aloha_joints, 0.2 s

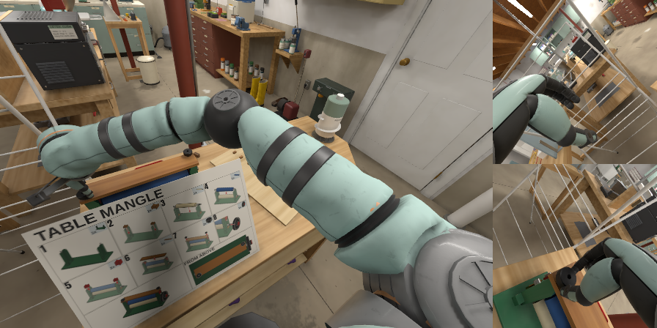R joints 108 16 -96 66 90 -56 73, 587 125 185, 0 0 -100, 90 44 0, 10, tips 10 24 104, 12 56 105, 5 38 52. L joints 115 116 -101 124 -127 46 -143, 497 397 361, 39 0 -92, -92 0 -39, 46, tips 12 -10 105, 17 -69 106, 3 -69 105. Torso joints 230. Base. Head -31 37. Camera 142 -43 599, 59 -42 -69, -52 -85 8
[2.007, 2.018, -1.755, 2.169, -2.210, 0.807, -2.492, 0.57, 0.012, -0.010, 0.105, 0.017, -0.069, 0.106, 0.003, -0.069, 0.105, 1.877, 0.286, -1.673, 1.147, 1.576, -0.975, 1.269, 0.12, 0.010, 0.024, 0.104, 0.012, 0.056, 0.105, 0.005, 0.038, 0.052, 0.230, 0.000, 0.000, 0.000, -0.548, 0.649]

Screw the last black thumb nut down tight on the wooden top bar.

[2.005, 2.024, -1.757, 2.166, -2.202, 0.798, -2.498, 0.57, 0.012, -0.010, 0.105, 0.017, -0.069, 0.106, 0.003, -0.069, 0.105, 1.902, 0.249, -1.698, 1.129, 1.580, -1.036, 1.418, 0.00, 0.021, 0.052, 0.092, 0.017, 0.030, 0.094, 0.005, 0.038, 0.052, 0.230, 0.000, 0.000, 0.000, -0.547, 0.649]
